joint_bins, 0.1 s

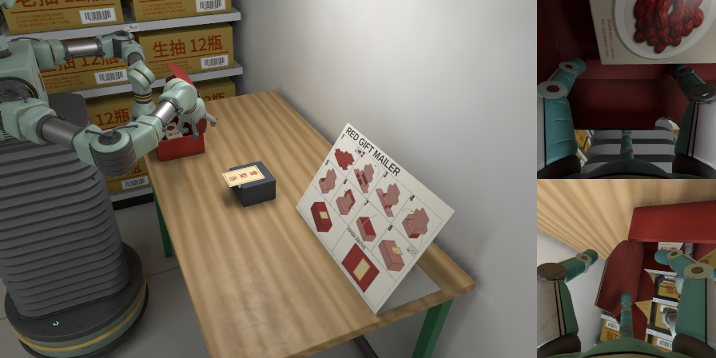R joints 82 56 -76 104 -96 63 68, 552 -172 160, 32 64 -69, -78 59 19, 89, tips 0 -53 147, 45 26 146, -45 26 146. L joints 87 18 -97 110 -123 101 1, 398 25 20, -7 0 -100, 50 -87 -4, 131, tips 0 72 148, 65 -30 148, -66 -38 147. Torso joints 310. Base. Camera 258 -1447 828, 33 75 -58, 92 -40 0

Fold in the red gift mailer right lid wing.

129 127 128 128 128 129 141 161 128 128 128 128 128 128 128 128 128 128 128 128 128 128 128 128 208 128 129 128 128 128 128 128 128 128 128 128 128 128
